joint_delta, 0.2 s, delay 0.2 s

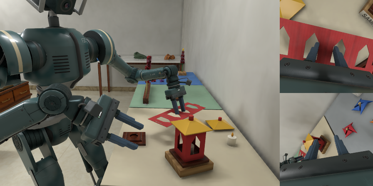R joints 31 47 -27 118 -121 56 47, 527 -162 252, 65 56 -52, 19 -78 -60, 45. L joints 1 53 2 112 -125 85 3, 429 388 106, 34 -9 -94, -25 -97 0, 41. Torso joints 383. Base. Camera 787 -539 510, -52 80 -30, 84 54 -1

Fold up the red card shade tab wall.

R482373527397593384530500 L661494405547559602477495 B500500500
